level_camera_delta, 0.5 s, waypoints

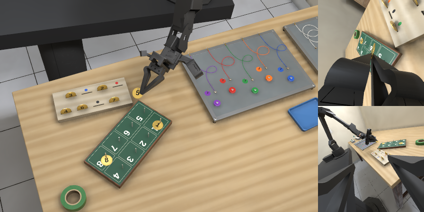R -431 772 673, 98 19 -5, -7 10 -99, 66. L 5 871 598, -49 52 -70, 20 85 49, 1. Camera 960, 4 84 53, 100 -5 0

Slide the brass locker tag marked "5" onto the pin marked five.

R500500500500500500500 L518528473482507499499
